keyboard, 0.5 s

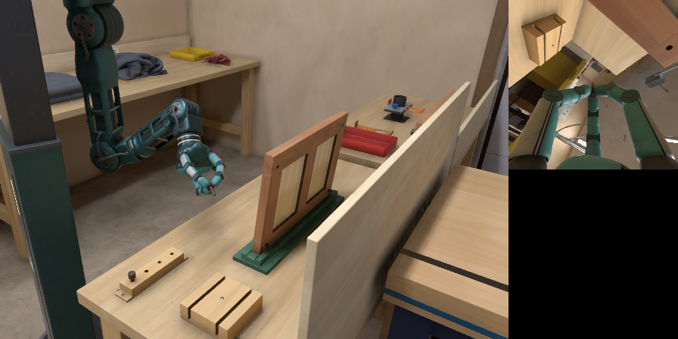R -89 435 836, 40 13 -91, 16 -98 -7, 9, tips 0 -13 152, 11 6 152, -11 6 152. Base. Camera 1422, 1 43 90, 100 -3 0

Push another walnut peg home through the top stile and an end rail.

> d33 r26 w21 k16 q18 j19 z19
